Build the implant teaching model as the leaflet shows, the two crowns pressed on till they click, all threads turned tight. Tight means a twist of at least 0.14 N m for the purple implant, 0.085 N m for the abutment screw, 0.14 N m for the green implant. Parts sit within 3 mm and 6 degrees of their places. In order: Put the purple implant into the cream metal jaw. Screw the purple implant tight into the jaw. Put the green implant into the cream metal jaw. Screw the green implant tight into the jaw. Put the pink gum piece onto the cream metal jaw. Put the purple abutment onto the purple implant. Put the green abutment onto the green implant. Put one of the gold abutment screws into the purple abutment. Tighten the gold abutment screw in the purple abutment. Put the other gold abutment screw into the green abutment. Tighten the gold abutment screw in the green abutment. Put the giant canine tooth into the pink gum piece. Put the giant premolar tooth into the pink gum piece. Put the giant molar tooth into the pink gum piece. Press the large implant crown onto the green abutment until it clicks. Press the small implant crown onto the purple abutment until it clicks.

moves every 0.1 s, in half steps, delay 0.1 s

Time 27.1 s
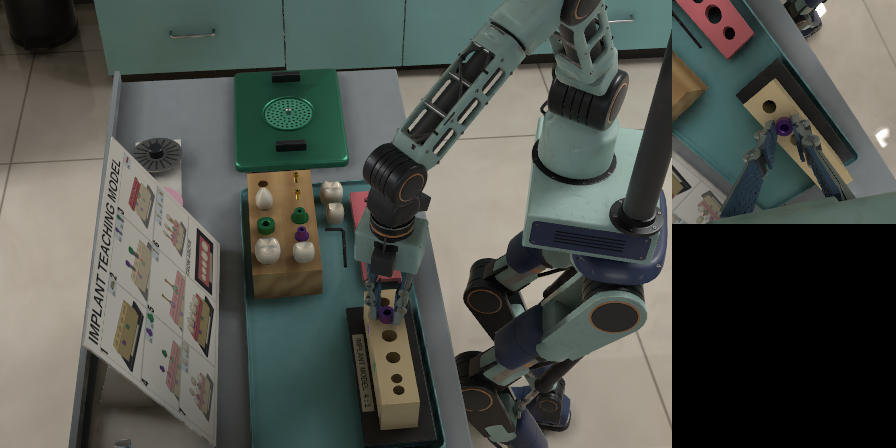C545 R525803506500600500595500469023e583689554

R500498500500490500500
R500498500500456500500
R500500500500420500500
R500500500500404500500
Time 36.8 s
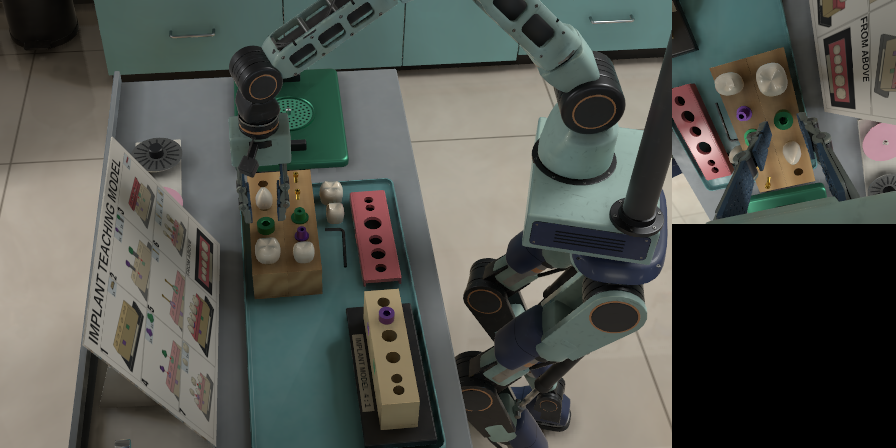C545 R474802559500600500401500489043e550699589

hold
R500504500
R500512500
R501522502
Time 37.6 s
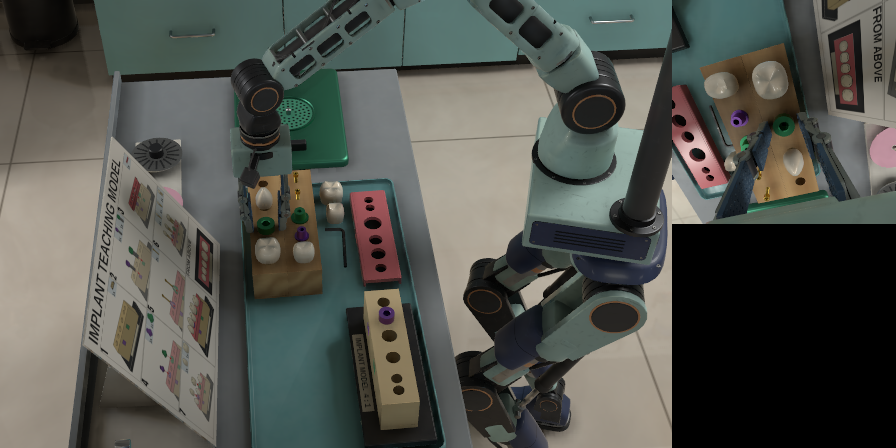C545 R475808559500600500401500489043e548700589

hold
hold
R500500500500502500460
R500500500500500500460
R500500500500500500460
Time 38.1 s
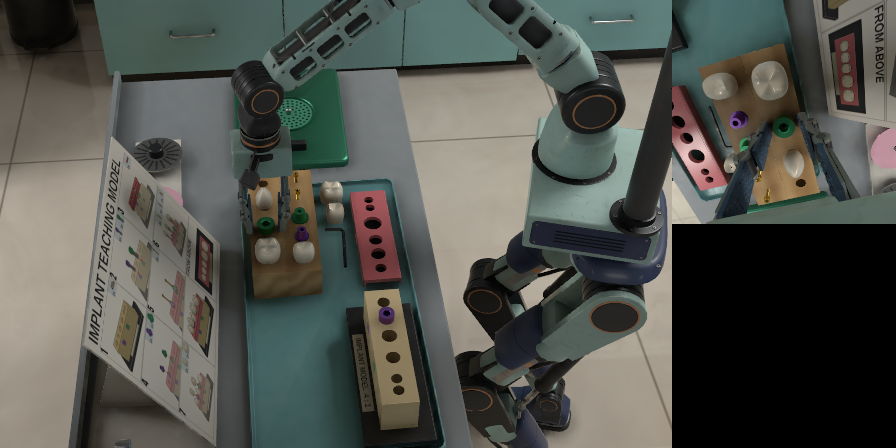C545 R475808559500600500401500490042e548700589

R500500500500500500465
hold
hold
R500494500
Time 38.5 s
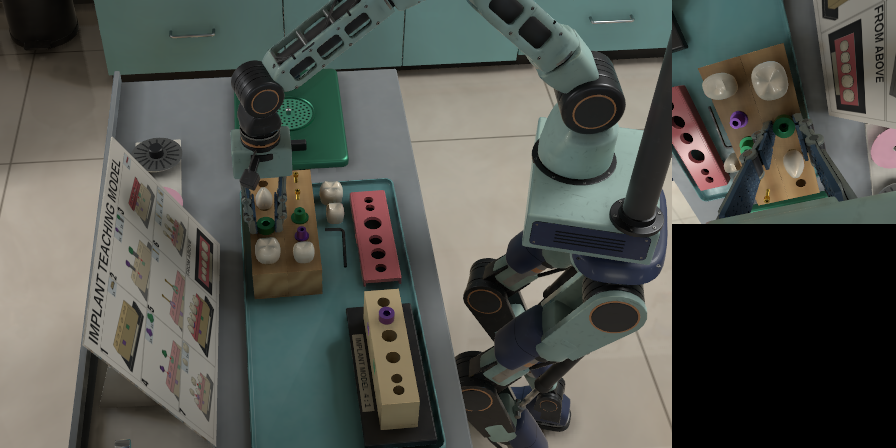C545 R475808559500600500401500490030e548700589

R500486500
R500468500
R500448500
R500426500
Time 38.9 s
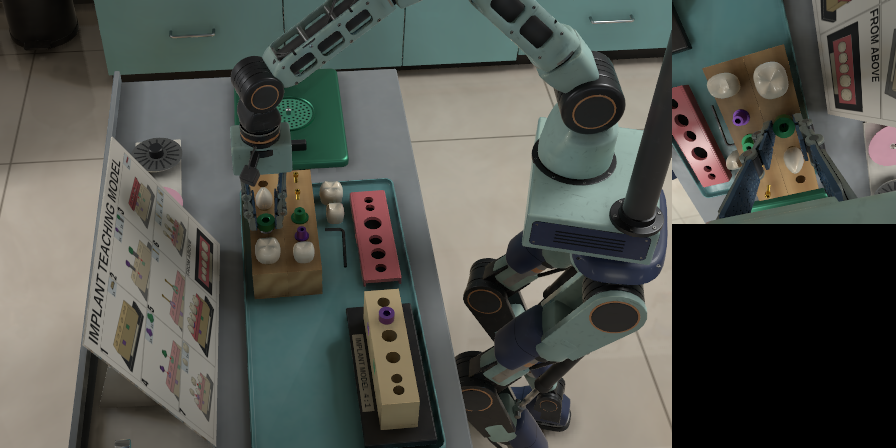C545 R475805559500600500401500490030e549699589

R503412501
R505410496500496500500
R511420485500490500500
R521440467501478497500
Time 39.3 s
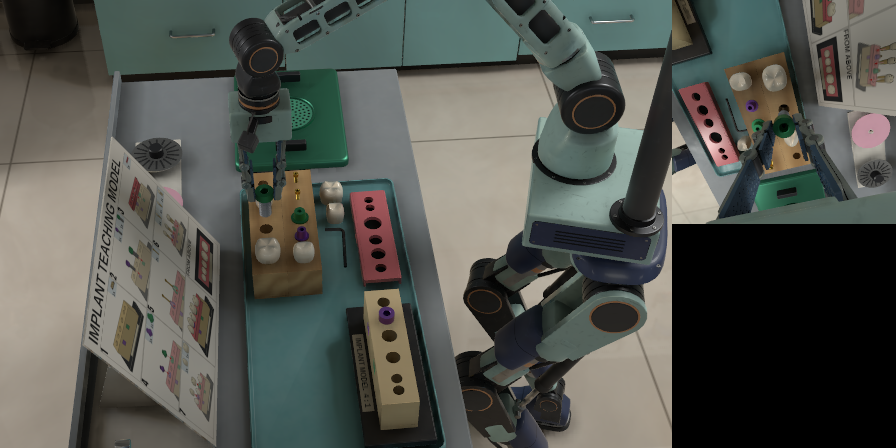C545 R475787559499600500401499488030e555695590

R535460450501462497500
R546476430500448500500
R559488414500436500500
R568496404500428500500
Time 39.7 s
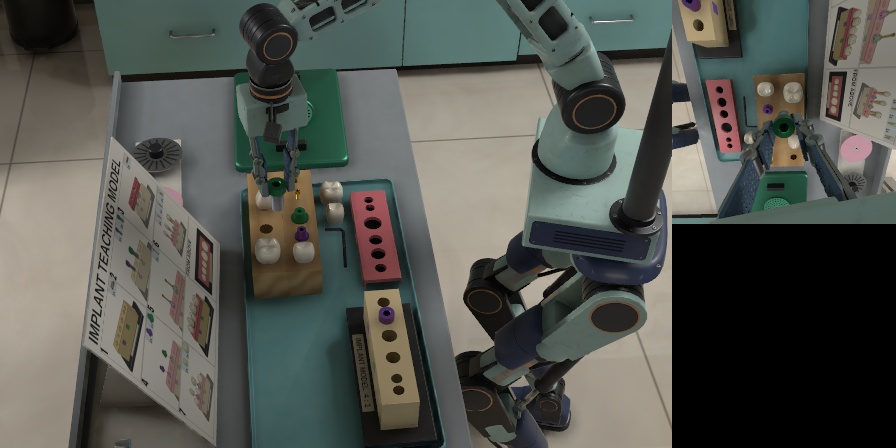C545 R482777548500600500407500462030e559691587

R569498401500426500500
R569500401500428500500
R567506402499428498500
R567512402499426498500
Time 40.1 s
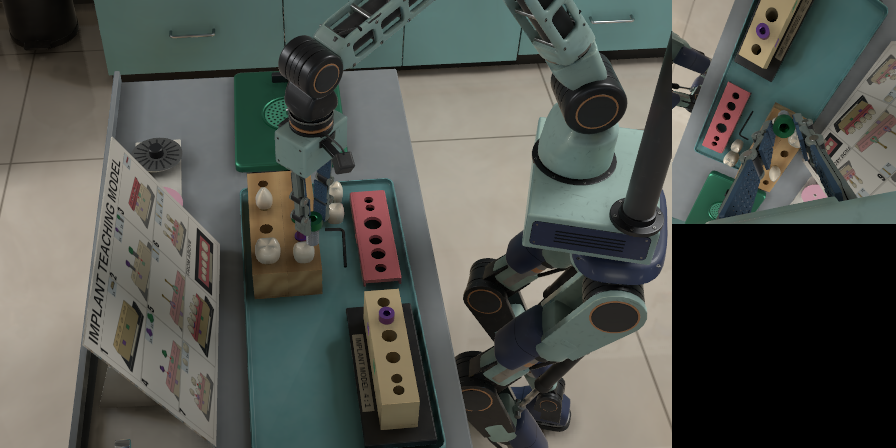C545 R498776527499600501441500419030e563689583

R567516402500426500500
R569522401500428500500
R567528402500428500500
R560530411497434499500
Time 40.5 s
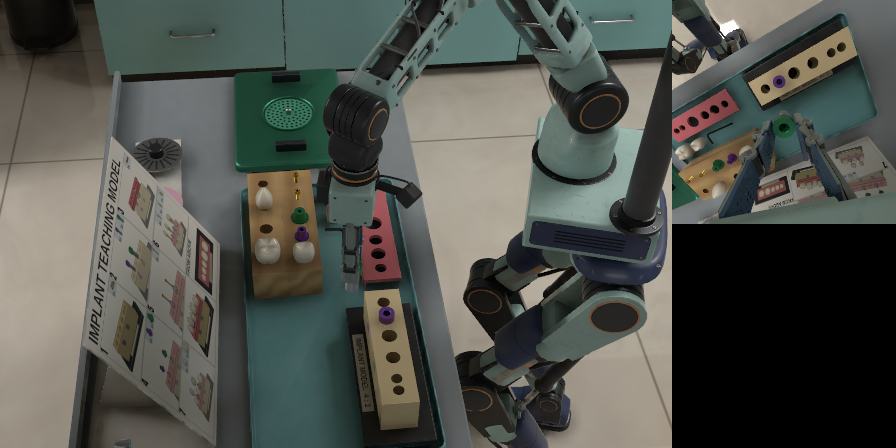C545 R513780505500600501495501400030e562691576

R552532423497442499500
R539530444498458501500
R526526463500474500500
R516518480499486498500
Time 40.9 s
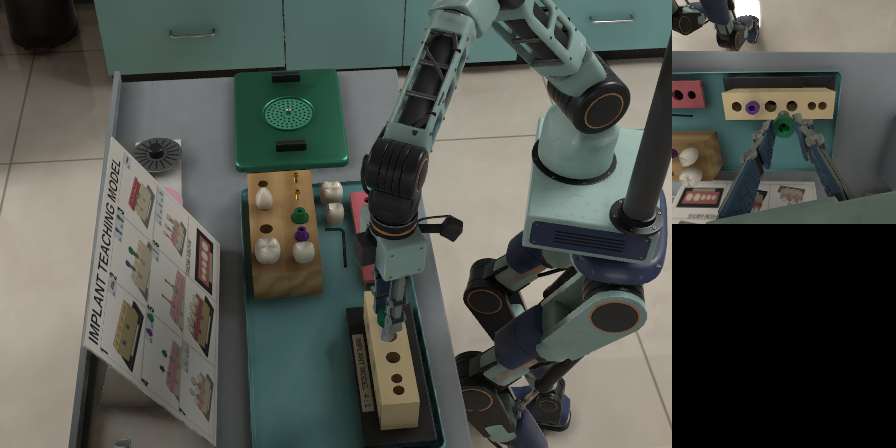C545 R525787489499600501538501407030e558696567

R504512494497494499500
R500506500
hold
hold
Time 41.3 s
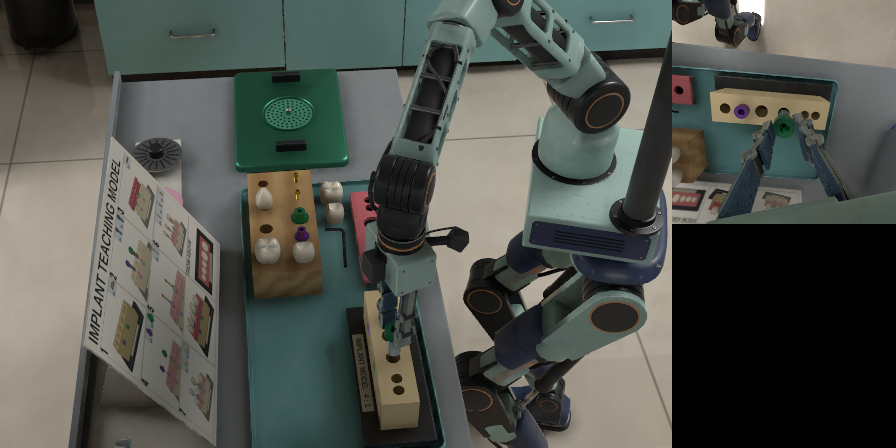C545 R527790486500600500544500410030e557698566

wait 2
R499504503
R499510503
R501512502
R500510500
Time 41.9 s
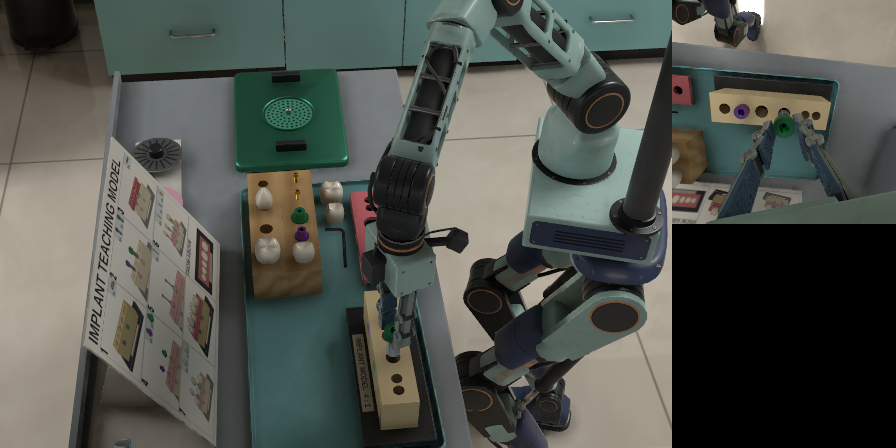C545 R527791487500600500544500410030e557698566

R500510500501500502500
R500512500
R500512500
R500510500
